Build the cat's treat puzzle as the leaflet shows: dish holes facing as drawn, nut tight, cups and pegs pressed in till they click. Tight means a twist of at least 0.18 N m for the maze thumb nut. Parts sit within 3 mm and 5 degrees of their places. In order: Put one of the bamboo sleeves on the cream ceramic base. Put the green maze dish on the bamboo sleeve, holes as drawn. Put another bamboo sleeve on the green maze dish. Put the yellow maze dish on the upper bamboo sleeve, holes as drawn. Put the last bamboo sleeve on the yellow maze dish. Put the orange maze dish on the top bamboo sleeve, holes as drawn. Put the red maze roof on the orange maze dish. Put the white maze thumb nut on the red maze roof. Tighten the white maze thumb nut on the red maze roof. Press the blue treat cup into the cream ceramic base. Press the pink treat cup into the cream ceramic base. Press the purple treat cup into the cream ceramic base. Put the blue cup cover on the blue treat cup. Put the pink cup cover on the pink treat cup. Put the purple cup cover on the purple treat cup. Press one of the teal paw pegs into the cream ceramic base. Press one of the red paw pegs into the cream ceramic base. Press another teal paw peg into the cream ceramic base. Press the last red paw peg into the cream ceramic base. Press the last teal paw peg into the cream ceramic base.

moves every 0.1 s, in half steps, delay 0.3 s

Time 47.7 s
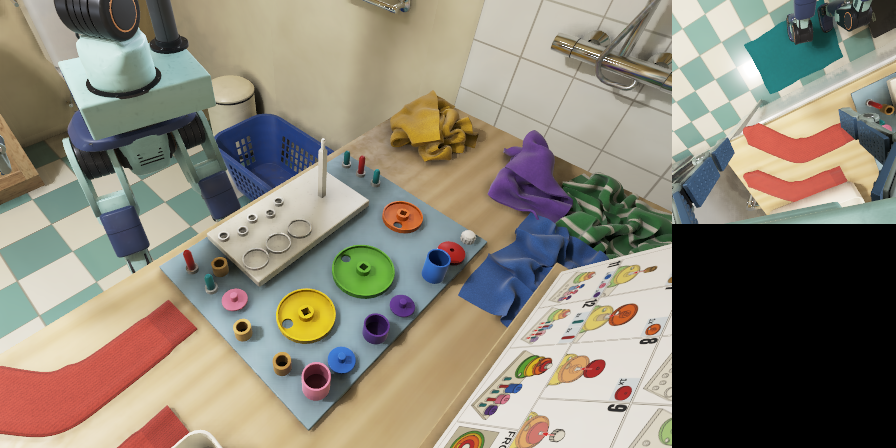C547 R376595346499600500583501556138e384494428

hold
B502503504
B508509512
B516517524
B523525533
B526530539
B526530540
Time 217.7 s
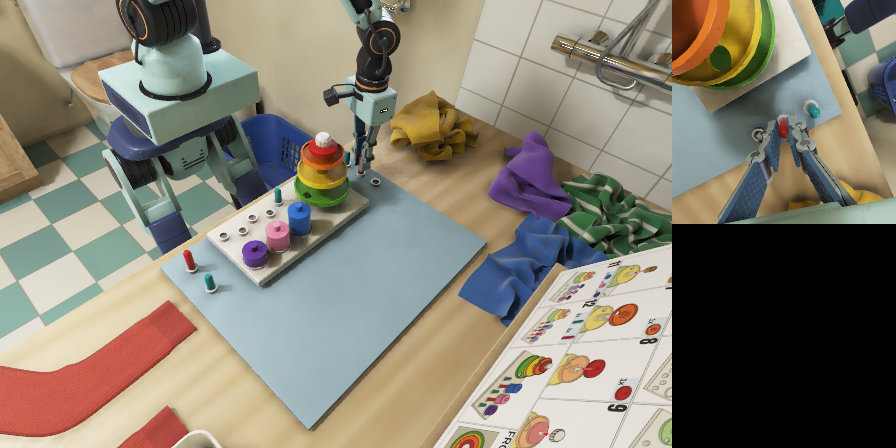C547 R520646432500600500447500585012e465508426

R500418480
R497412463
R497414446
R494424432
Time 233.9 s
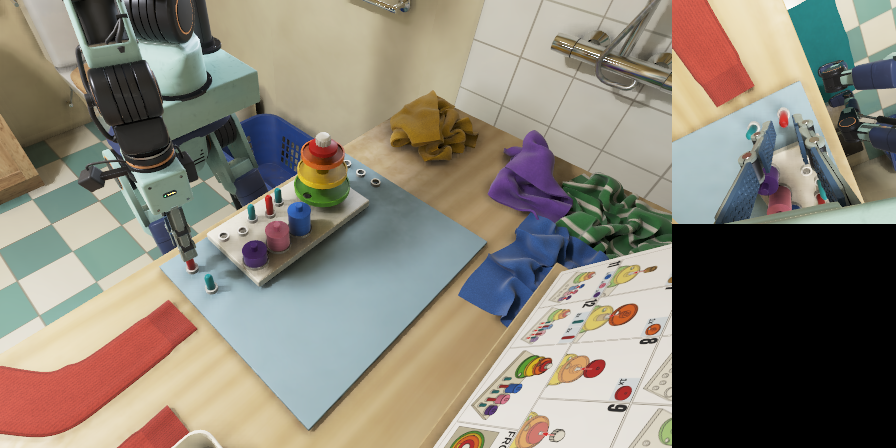C547 R439640362500600501441499581028e416502409

hold
hold
hold
R500500500500500500472
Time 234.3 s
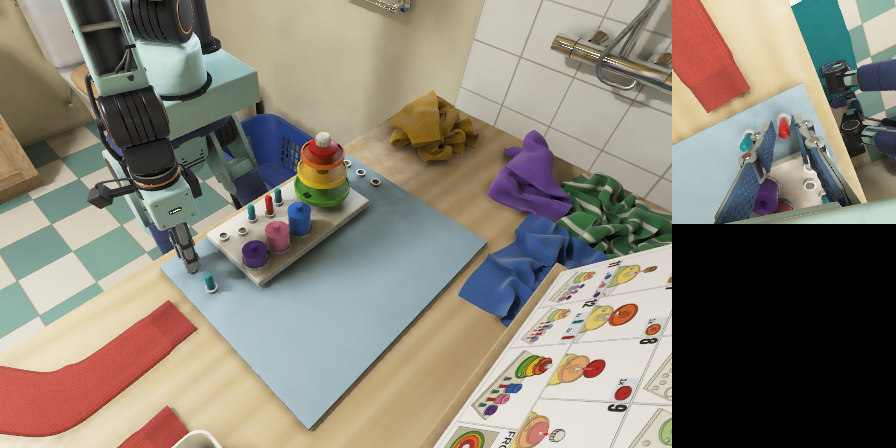C547 R439646362500600501441500581028e417504406

hold
hold
hold
hold
hold
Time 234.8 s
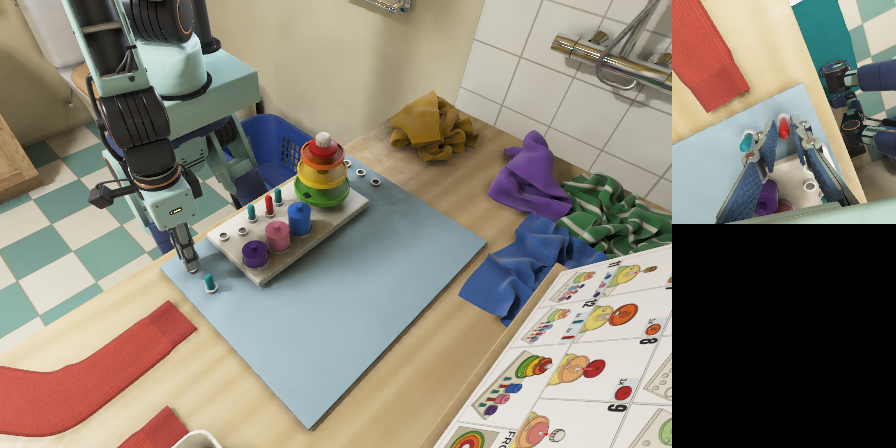C547 R439646362500600500441500581017e417504406

hold
hold
R503478503
R510458510
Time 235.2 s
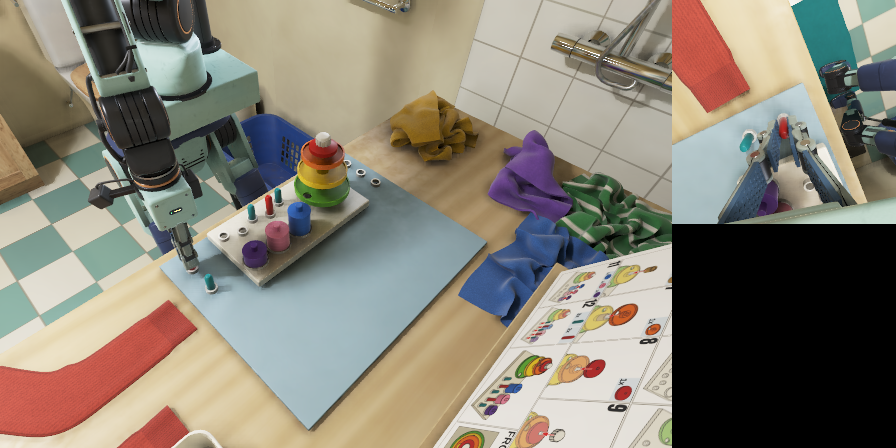C547 R439646362500600500441500581013e417504406

R534452531
R560456553
R576464566
R576476569
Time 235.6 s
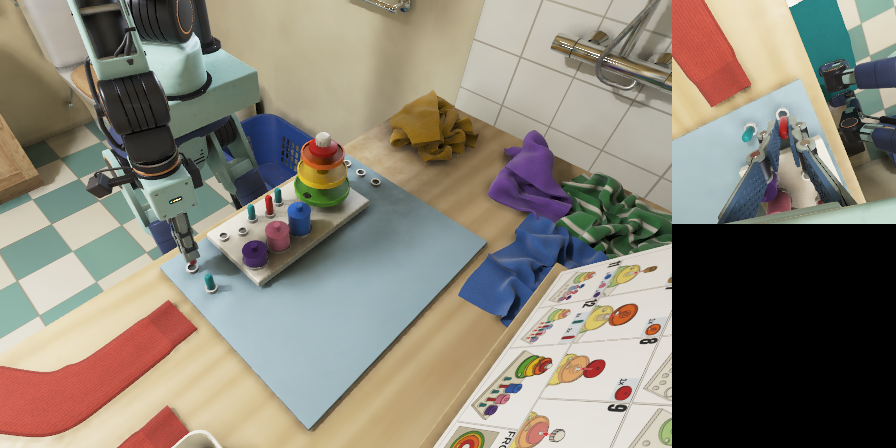C547 R441640364500600500441500581013e417501410

R560498556
R540514536
R520514517
hold
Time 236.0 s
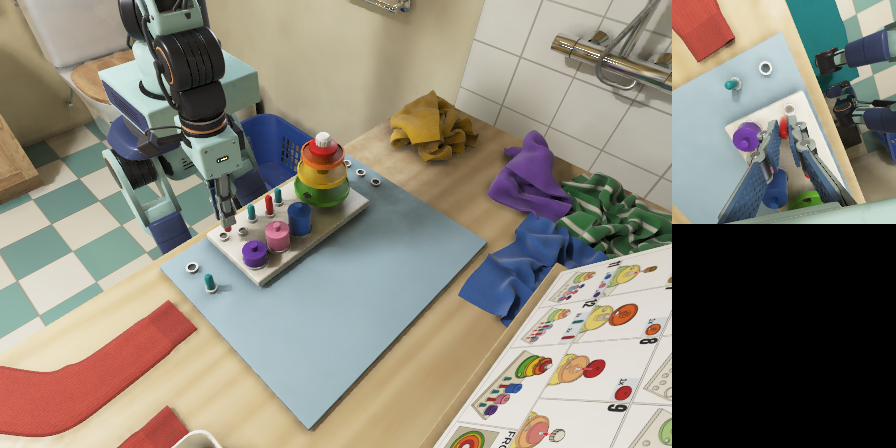C547 R456633378500600499441500581013e423496422

hold
hold
R499510499
R499518499
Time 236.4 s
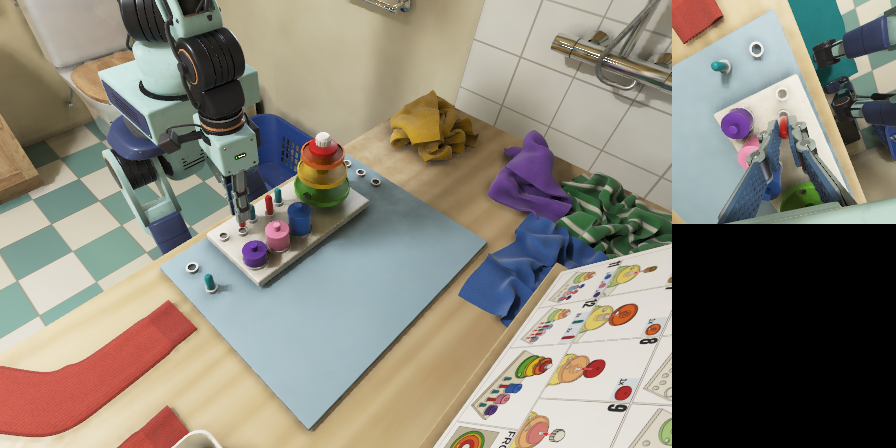C547 R460636381500600500441500581013e425496421

R499520499
R500520500
R500520500
R500520500
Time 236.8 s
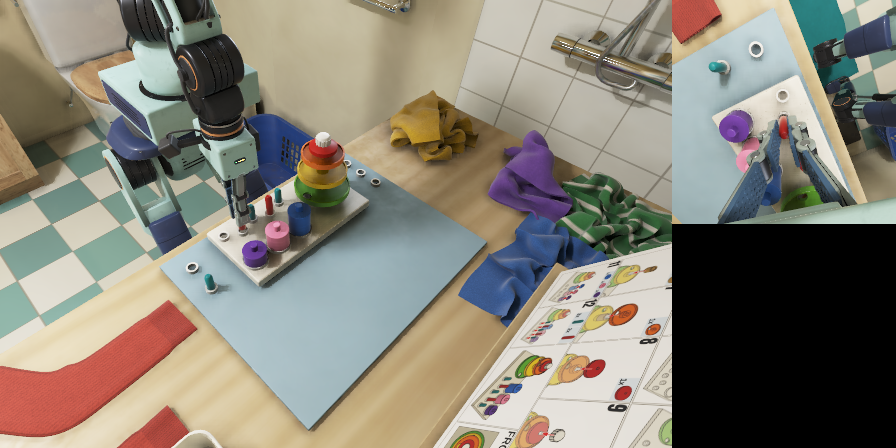C547 R460638381500600501441500581013e425497420

R500518500
hold
R500510500
hold
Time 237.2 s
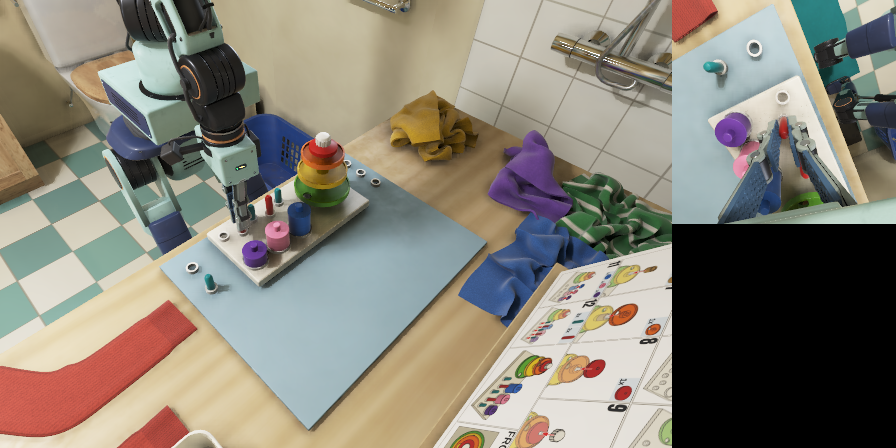C547 R460641381500600500441500581013e426498417

R500508500
R500502500
R500496500
R500494500
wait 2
